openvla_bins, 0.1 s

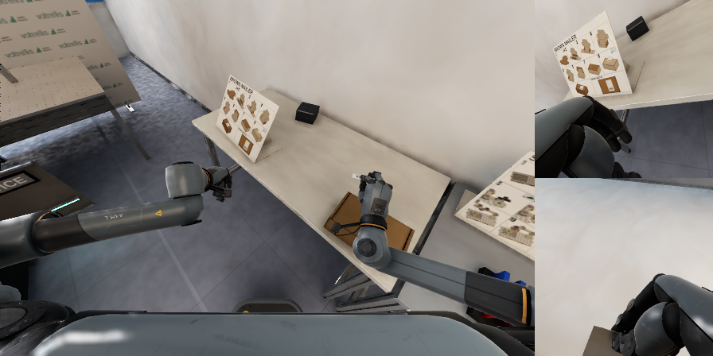R 312 6 572, 22 -44 87, 21 -85 -49, 0, tips 17 40 123, 24 51 125, 6 54 124, -14 43 56. L -147 46 606, 1 63 78, -14 77 -62, 36, tips 16 -20 124, 26 -73 125, 6 -73 124, -15 -73 121. Base. Head 0 51. Camera 671, 0 -63 -78

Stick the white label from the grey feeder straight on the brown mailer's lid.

128 128 128 128 128 128 0 128 128 128 128 128 128 128 128 128 128 128 128 128 128 128 128 128 128 97 128 128 128 128 128 128 128 128 128 128 128 128 128 128 119 128 128
